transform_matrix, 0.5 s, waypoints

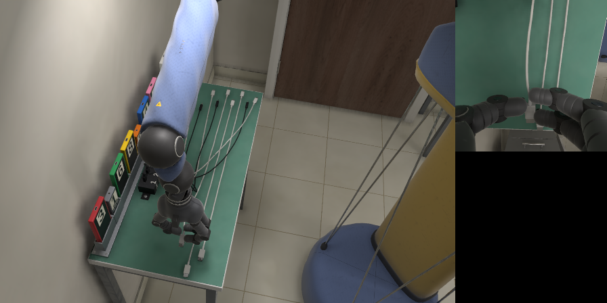R 749 -172 861, -1 3 -100, -81 58 3, 4, tips 0 -17 158, 15 6 161, -15 15 161. Base. Camera 896 325 1889, -28 -54 -79, -91 41 4
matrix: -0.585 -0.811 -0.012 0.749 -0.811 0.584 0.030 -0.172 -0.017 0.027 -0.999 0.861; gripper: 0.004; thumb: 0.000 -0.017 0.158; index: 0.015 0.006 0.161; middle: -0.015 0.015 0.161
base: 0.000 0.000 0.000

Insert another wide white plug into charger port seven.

matrix: -0.482 -0.716 0.505 0.727 -0.792 0.603 0.098 -0.189 -0.375 -0.353 -0.857 0.918; gripper: 0.000; thumb: 0.000 -0.012 0.157; index: 0.015 0.002 0.159; middle: -0.015 0.009 0.158
base: 0.000 0.000 0.002
